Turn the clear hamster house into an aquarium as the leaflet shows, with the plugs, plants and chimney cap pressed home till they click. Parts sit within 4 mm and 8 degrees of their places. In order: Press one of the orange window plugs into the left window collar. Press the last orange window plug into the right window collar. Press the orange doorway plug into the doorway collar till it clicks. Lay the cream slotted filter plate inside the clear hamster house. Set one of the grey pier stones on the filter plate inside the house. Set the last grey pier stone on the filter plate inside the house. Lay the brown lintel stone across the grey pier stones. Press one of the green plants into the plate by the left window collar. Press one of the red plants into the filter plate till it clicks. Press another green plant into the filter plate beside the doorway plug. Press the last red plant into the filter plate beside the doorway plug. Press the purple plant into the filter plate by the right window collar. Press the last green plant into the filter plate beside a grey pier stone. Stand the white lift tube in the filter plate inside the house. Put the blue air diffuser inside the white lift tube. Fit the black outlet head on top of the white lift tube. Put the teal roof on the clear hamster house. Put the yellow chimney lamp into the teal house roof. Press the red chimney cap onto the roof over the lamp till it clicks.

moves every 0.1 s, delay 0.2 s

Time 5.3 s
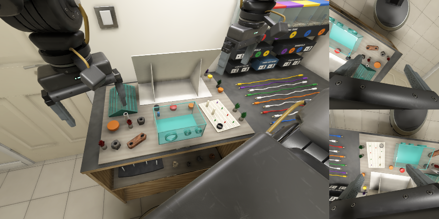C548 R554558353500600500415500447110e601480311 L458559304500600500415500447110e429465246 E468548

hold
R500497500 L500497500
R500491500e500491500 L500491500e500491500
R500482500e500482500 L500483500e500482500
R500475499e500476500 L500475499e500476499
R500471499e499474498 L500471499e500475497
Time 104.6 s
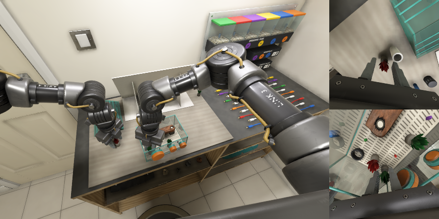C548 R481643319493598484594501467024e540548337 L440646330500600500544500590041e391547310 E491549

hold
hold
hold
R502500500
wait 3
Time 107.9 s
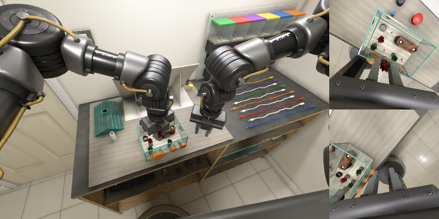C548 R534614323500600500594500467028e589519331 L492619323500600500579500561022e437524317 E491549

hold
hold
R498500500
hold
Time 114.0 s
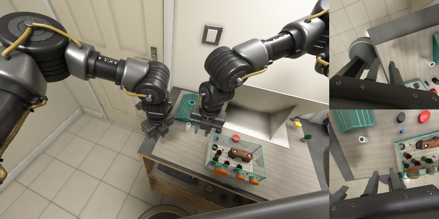C548 R534615323500600500595500468028e590519330 L491623322501600499580500561026e438527319 E491549

L501500500 B500500514
R502500499 L502500500
hold
hold
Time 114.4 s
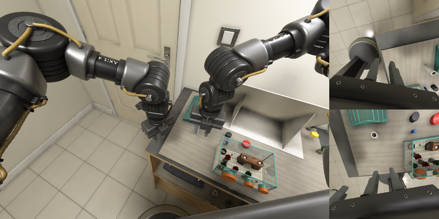C548 R534615323500600500595500468028e588519331 L492623322501600499580500561026e436527318 E491549

hold
hold
R499484500500500500513
R500467500
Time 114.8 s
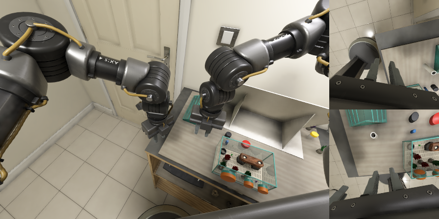C548 R534614323500600499595500468028e588519331 L492623322501600499580500561026e436527318 E491549

R501449500
R502440500500501500500
R508437504501505499500e516452469
R518442510502511499500e520452463
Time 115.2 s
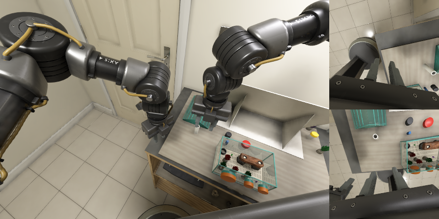C548 R534594324500600500594500467041e592507325 L492623322501600499580500561026e436527318 E491549

R535460519503522499500e530467463
R550479526504531499500e536483467
R560493531505536499500e540500474
R561498534506536500500e539509479
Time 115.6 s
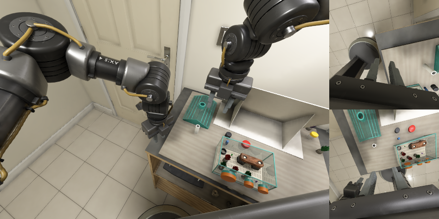C548 R550580332502600504579501438041e603493311 L492623322501600499580500561026e437527318 E491549

R562500534507537501500e539516481
R561500533508538501500e534512479
R562500530508538502500e530510478
R562500528508537503500e529513479
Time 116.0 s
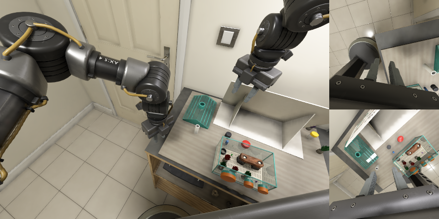C548 R574579344504599512538510408041e618498302 L492623322501600499580500561026e436527318 E491549

R564500526508537504500e530518479
R565500523508537504500e528521480
R566500520507538505500e526521480
R567500516507539505500e524521481
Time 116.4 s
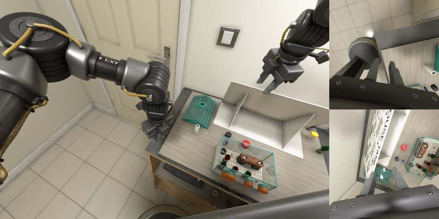C548 R599579354505598519488520403041e630504293 L492623322501600499580500561026e436527318 E491549

R568500512507539506500e523521480
R569500508507538506500
R570499505507538506500
R569500501506537507500e515517483
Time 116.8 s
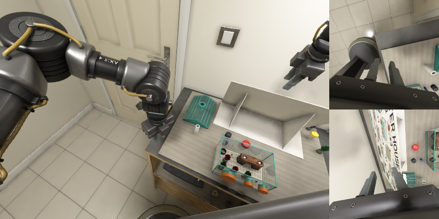C548 R626579358507597525439524425041e639513286 L492623322501600499580500561026e436527318 E491549

R569500498506537507500e512513483
R568499495506536507500e510511485
R568499492506537508500e508510490
R568499491506536509500
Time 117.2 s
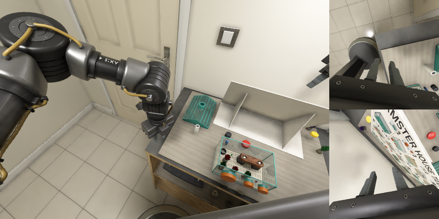C548 R653579357509595528408519466041e645519279 L492623322501600499580500561026e436527318 E491549

R568500492506536509500
R568503492506535509500e499508508
R561515493505532508500e498514513
R551531494505527507500e500522514
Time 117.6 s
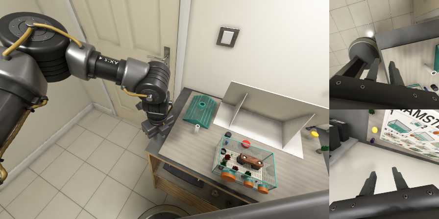C548 R676579354510595531401508508041e646522279 L492623322501600499580500561026e436527318 E491549

R532550496503517504500e505530505
R515562498e509535495
R504567499e509536493
R501567500
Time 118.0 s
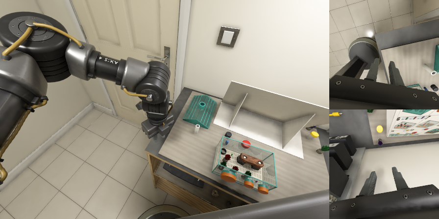C548 R690600352511594532406499533041e647533281 L492623322501600499580500561026e436527318 E491549

R500567500
R499564500500500500500
R499552500
R498538500
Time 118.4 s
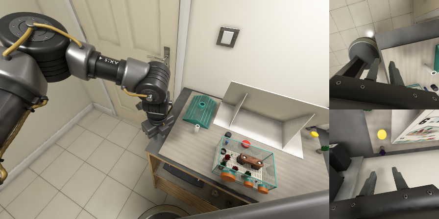C548 R691626352511594532406500534041e648544281 L492623322501600499580500561026e436527318 E491549

R498521500
hold
hold
hold
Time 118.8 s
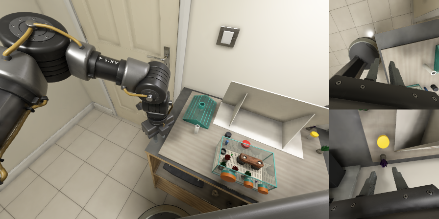C548 R690633352511594532406500534041e648547282 L492623322501600499580500561026e436527318 E491549

hold
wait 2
R500499501
hold
hold
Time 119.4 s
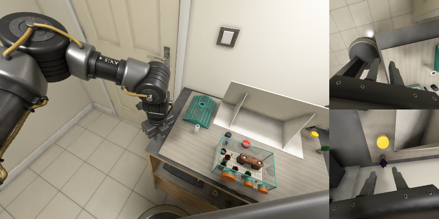C548 R690633353511594532406500534041e648547282 L492623322501600499580500561026e436527318 E491549

R500500500
hold
hold
R499514500
R499527500
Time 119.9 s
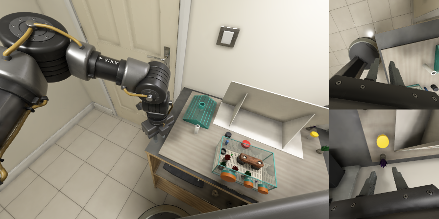C548 R690633353511594532406500534041e648547283 L492623322501600499580500561026e436527318 E491549

R500533499
R500528500
R499517500
R499506499
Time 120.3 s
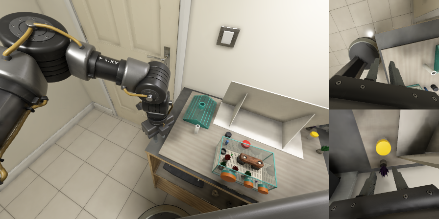C548 R690644353511594532406500533041e646552285 L492623322501600499580500561026e436527318 E491549

hold
R500499499
hold
R500500500500500500460
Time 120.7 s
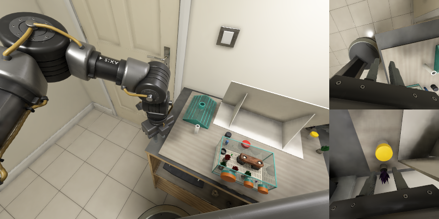C548 R690646353511594532406500533041e646553286 L492623322501600499580500561026e436527318 E491549

hold
hold
hold
hold
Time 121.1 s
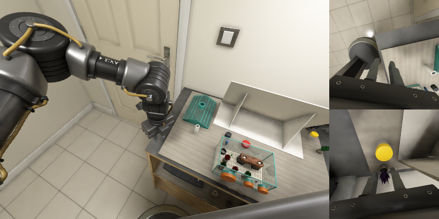C548 R690646353511594532406500533023e646553286 L492623322501600499580500561026e436527318 E491549

hold
R500491500 L493499498
R500477500 L481497495
R499459500 L465495492
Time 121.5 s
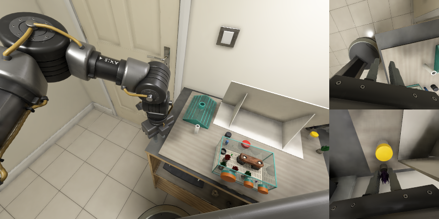C548 R690645353511594532406500534022e646553285 L491623322500600499580500561026e435527318 E491549

R498444500 L452493489
R498435499 L443492487
R499433499 L441491486e445488488
R500434500 L441491487
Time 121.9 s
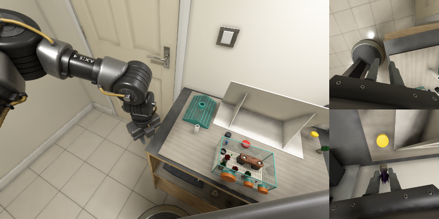C548 R690622353511594532406500533022e649545281 L471620318501600500580499561026e419524317 E491549

R500434501 L442491487500500501500
R500434500 L442492487
R499433500 L444492487
R493437502499497498500 L452493489
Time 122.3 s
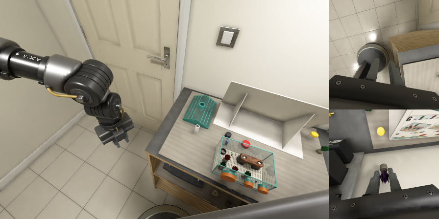C548 R690600353511594532406499533022e647537281 L451617313500600500580500561026e396521309 E491549

R485444506498491496500 L465495492e469496480
R477455509496484493500 L478497495e481495486
R463471514493473489500 L489498498
R449488518491464486500
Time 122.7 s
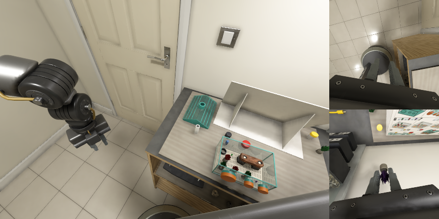C548 R683575355512594531402507517022e643522285 L435615310500600500580500561026e382519301 E491549

R440497521490459485500e493484503 L500500500
R438500522490457485500e489484511
R437500523489456486500e483482518
R437500522488456487500e477481524
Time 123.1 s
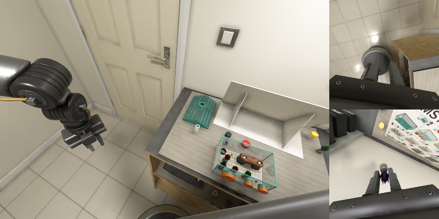C548 R660574363517595526412526461022e640515286 L435615309500600500580500561026e381519300 E491549

R436500521488455488500
R435500518487454489500
R434500514486453490500
R435500509485452491500
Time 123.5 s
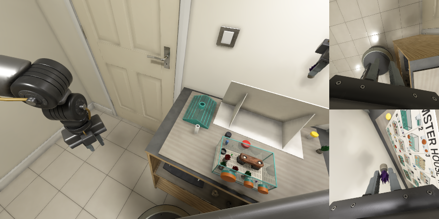C548 R635574371519596520457526414022e630507296 L435615309500600500580500561026e381519300 E491549

R434500503484451492500e465481523
R434500497484450493500e463479520
R435500491484451493500
R436500486484450494500
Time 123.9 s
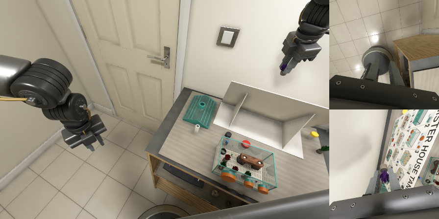C548 R609574372520597512525507403022e616499306 L435615309500600500579500561026e381518300 E491549

R438500480483451495500
R439500476482452495500e462480510
R441499471482452496500e457474505
R443499466482454497500e458476502
